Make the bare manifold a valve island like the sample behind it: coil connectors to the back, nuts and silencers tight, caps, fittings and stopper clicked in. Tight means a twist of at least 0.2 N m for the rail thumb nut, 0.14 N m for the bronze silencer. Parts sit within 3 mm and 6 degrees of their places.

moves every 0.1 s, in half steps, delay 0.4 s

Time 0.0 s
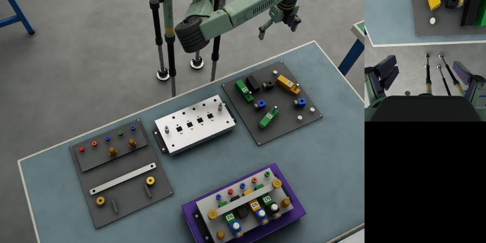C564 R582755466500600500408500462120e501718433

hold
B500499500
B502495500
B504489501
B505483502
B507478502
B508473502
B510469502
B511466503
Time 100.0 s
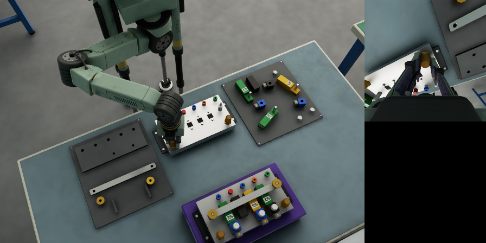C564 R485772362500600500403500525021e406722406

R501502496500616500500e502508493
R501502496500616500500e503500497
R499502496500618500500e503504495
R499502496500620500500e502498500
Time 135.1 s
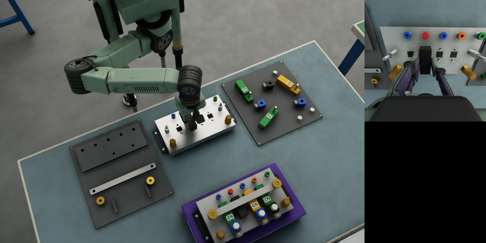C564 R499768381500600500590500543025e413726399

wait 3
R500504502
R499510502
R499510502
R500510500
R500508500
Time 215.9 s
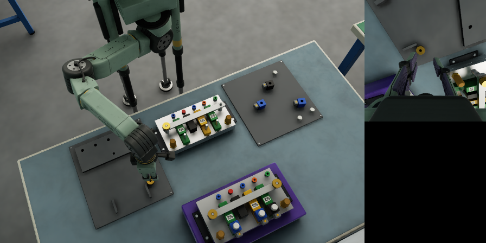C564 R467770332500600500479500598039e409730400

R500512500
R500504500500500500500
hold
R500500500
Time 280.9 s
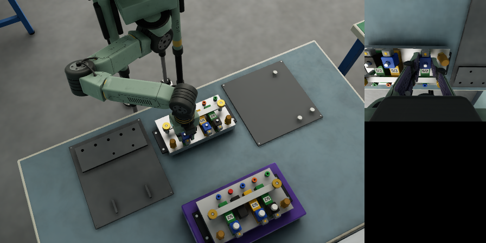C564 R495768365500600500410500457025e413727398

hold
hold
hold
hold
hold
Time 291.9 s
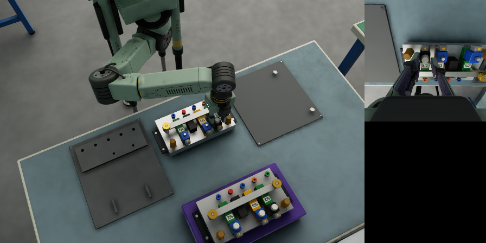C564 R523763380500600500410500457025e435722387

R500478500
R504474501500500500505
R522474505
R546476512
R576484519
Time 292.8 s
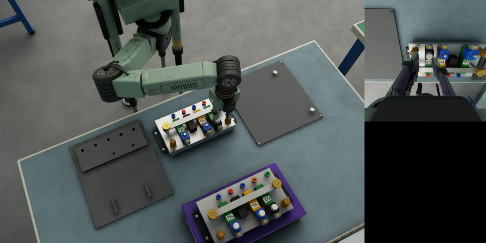C564 R532756382500600500410500457030e445718386

R622506528
R620510527
R620512527
R620520527
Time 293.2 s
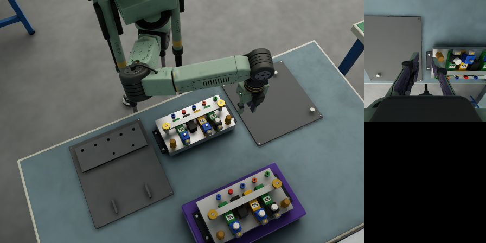C564 R554755387499600501410499457030e470714386

R620526527
R618536527
R611544525
R604558522
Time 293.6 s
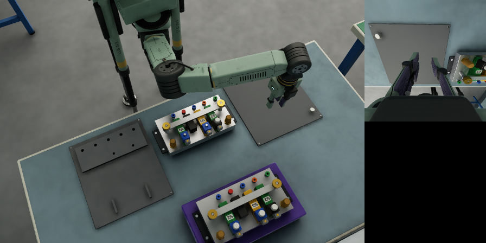C564 R579757393499600501410499457030e495716390

R591568519
R561566512
R530554505
R510534500
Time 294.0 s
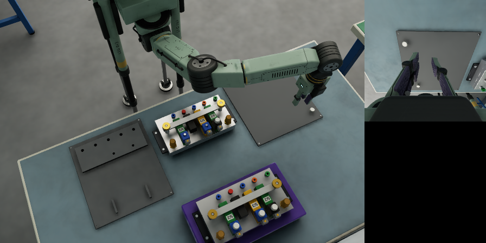C564 R603765398499600501410499457030e518723400

R502518500
R500506500500500498500
hold
hold
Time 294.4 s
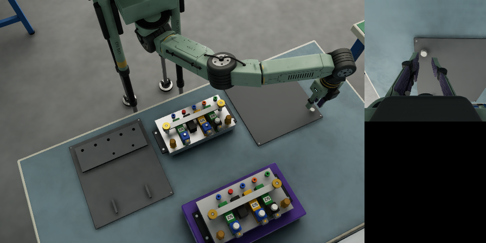C564 R615777401499600500410499457030e526730404

R502510500
R502520500500500498500
R502524500
R500520500
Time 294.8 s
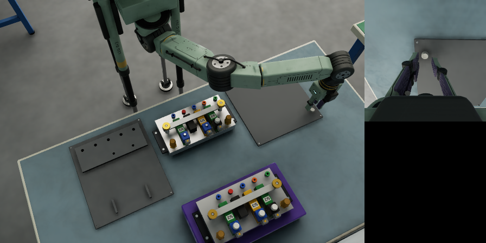C564 R615779401500600500410500457030e525730403

R500514500
R500506500
R500502500
R500500500500500500470
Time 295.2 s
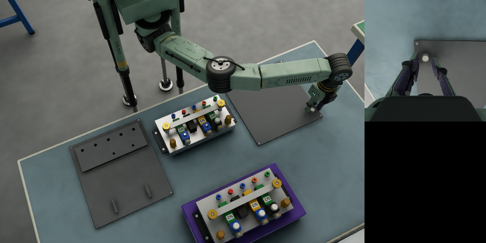C564 R615782401501600500410501457030e525732402

hold
hold
hold
hold
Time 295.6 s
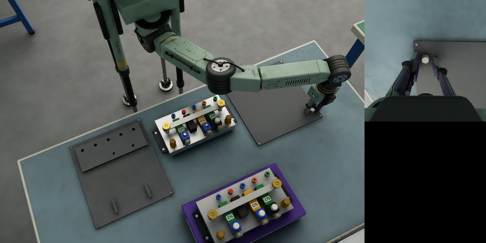C564 R615784401501600500410501457030e525732402

hold
hold
hold
hold
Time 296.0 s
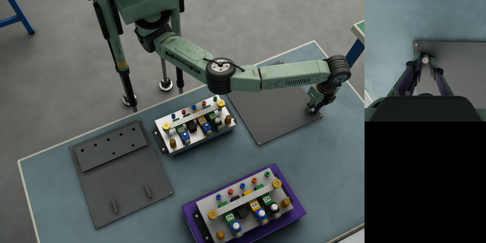C564 R615784401501600500410500457017e525732402

hold
R500486500
R498470500
R487450499
R471438492
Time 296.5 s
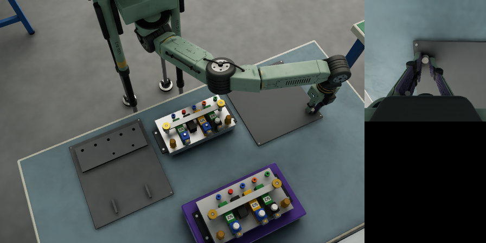C564 R615784401501600500410500457017e525732402

R440430484
R408428477
R388438471e394452452
R378452470
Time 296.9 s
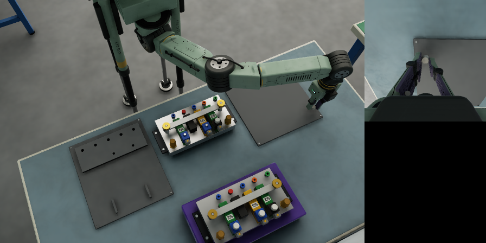C564 R612774400501600500410501457017e522728402

R375466468
R373472467
R371480467
R368486466
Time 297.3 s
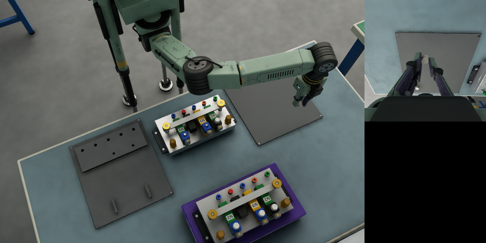C564 R587760394502600499410501457017e501718392

R368492466
R371498467
R371500467
R368502466e376510514
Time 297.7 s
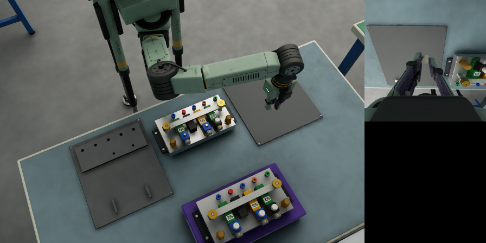C564 R559756387502600499410501457017e474715386

R373502467
R378506470
R403514474
R434520481
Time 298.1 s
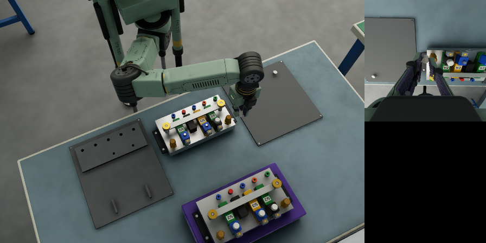C564 R535756381502600499410501457017e447717386

R467518491
R489514498
hold
R500502498
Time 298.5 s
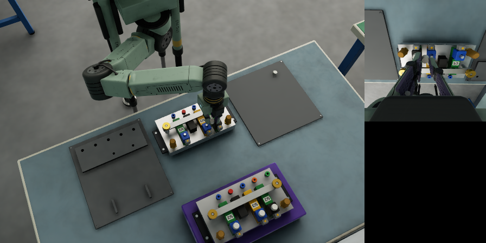C564 R515759376501600500410501457017e428722391

hold
hold
hold
hold
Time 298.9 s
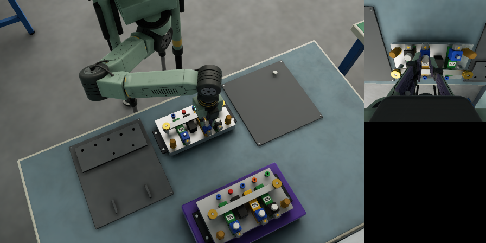C564 R513760376501600500410500457017e427723391

hold
R500502502
R501504504500500502500
R500508502
R500510500
R500514500
R500514500
R500510500
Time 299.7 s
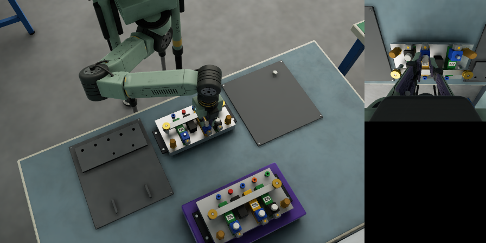C564 R513761376500600500410500457017e427723391

hold
hold
R500508500
R500514500
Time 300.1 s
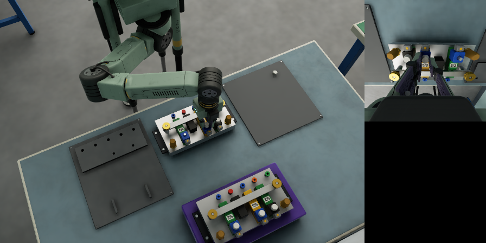C564 R513763376500600500410500457017e427724390

R500516500
R500518500
hold
hold
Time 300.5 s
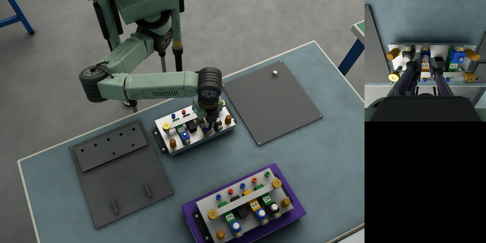C564 R513764376500600499410500457017e427724390

hold
R500510500
R500504500
R500500500
R500496500
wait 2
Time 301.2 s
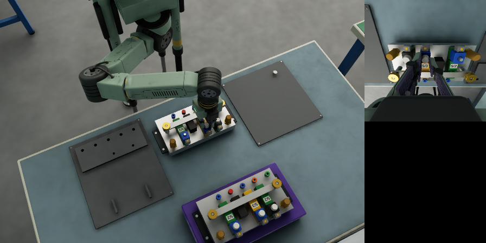C564 R513764376500600500410500457017e427724390

hold
R500496500500500500510
R500496500500500500508
hold
hold
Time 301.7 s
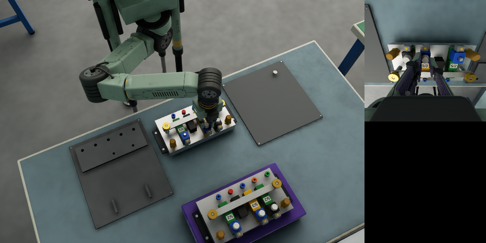C564 R513764376500600500410500457017e427724390

hold
hold
R500494502
R500486502
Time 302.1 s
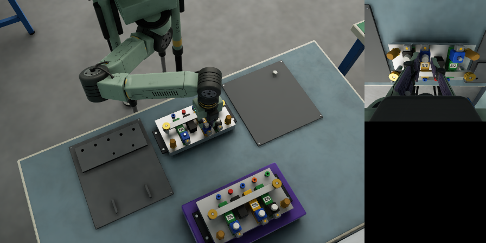C564 R513763376500600500410500457025e427724390

R500478500
R502474501500500500505
R518472514
R537476534e531472499
R562484559e550466494
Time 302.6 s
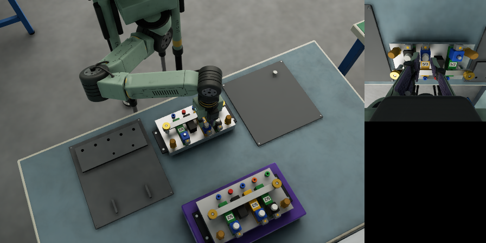C564 R513761376500600500410500457025e427723391

R580492577e568466490
R589498586
R591500589e595496477
R591502587e602502478
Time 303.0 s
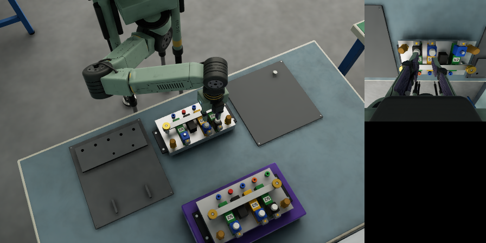C564 R521755383500600500410500457030e434718390

R591504587e604494489
R591506587e613506491
R591512589e615510497
R591520587e616512505
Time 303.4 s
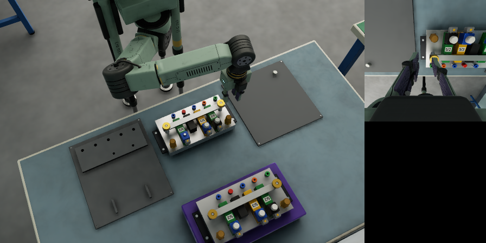C564 R540755402499600500410499457030e454714386

R591524587e620522510
R589534586e616522519
R586542584
R580554575
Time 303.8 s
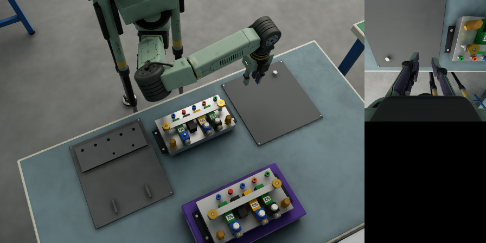C564 R559758420499600500410499457030e478715386

R572566567
R545566543
R524556521
R508536506
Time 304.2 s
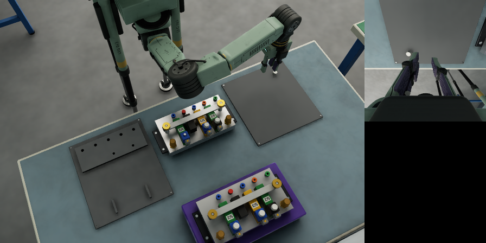C564 R580768440499600500410499457030e502719392

R502518500
hold
hold
hold
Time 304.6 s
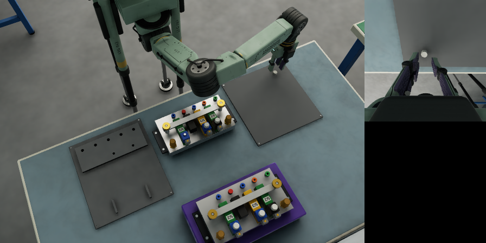C564 R584778445499600500410499457030e510723394

R500500500
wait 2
R501510498
R503518497
R503522497
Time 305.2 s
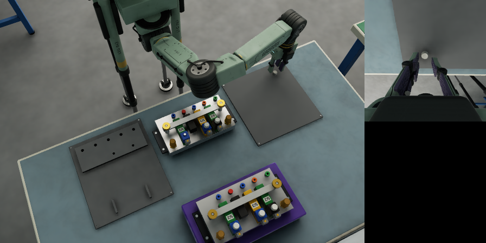C564 R584779444500600500410500457030e510724394

R502518500
R500512500
R500508500
hold
hold
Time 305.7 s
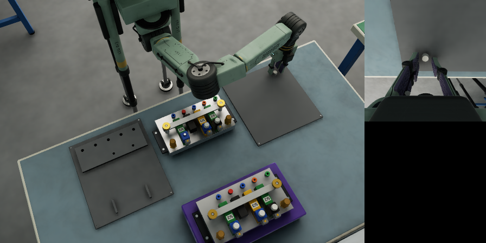C564 R585782444500600500410500457030e510726393

R500500500500500500470
hold
hold
hold
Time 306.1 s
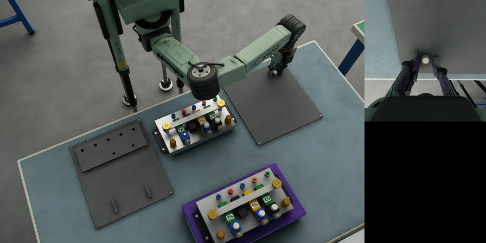C564 R585784444500600500410500457030e510726393

hold
hold
hold
hold
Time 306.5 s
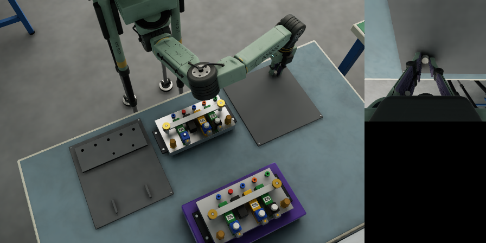C564 R585784444500600500410500457017e510726393

R500486500
R498470499
R490450492
R477436481
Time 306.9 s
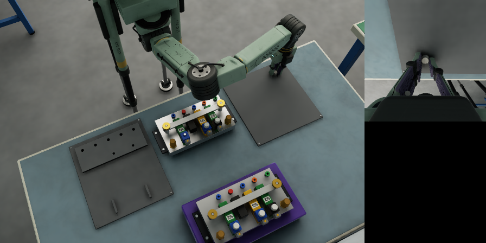C564 R585784444500600500410500457017e510726393

R453430460
R430430441
R414440426
R406450418
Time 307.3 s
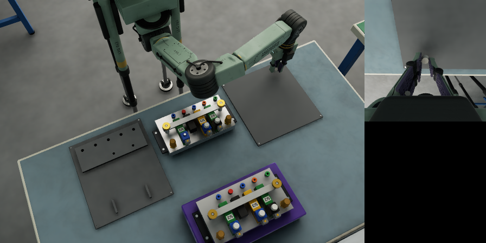C564 R581772441500600500410500457017e507722393

R404464418
R402474417
R399482413
R399486413
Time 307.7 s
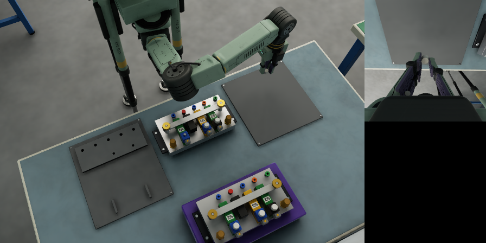C564 R563760425501600500410501457017e486718386

R398492411e386522497
R399496413e378500515
R396500412e380498525
R399500413e387492535
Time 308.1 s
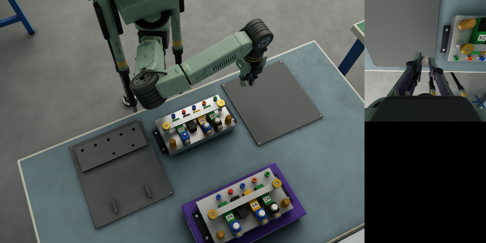C564 R544756409501600500410501457017e462722382

R398500409e396502537
R396500412e406498543
R401502415e418498544
R404504418e431504539
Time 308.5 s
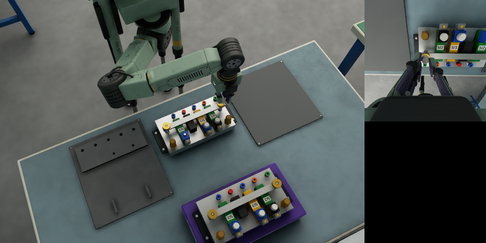C564 R523756391500600500410501457017e437723387

R425514436e449496535
R448520455e464490529
R474518477
R494512493
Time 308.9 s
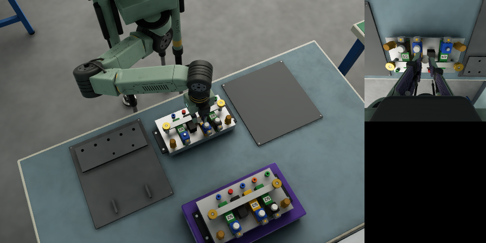C564 R501756373500600501410501457017e419724395

hold
hold
hold
hold
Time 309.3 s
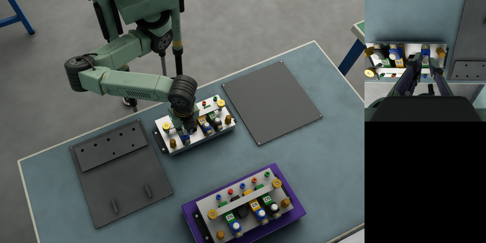C564 R494760367500600500410500457017e414723399

R500500500
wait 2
R498504500
R497508503
R499512502
R500512500
R500514500
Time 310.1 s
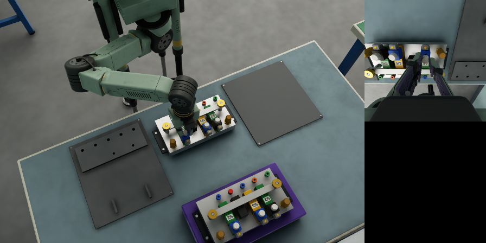C564 R494760367500600500410500457017e414723399

R500514500
R500510500
hold
hold
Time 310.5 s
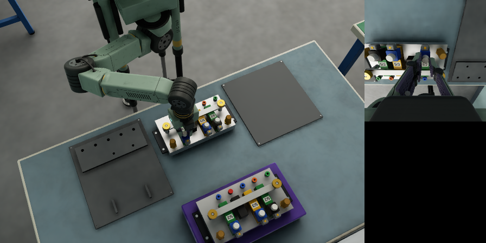C564 R494763367500600500410500457017e413725399

R500508500
R500514500
R500516500
R500518500
hold
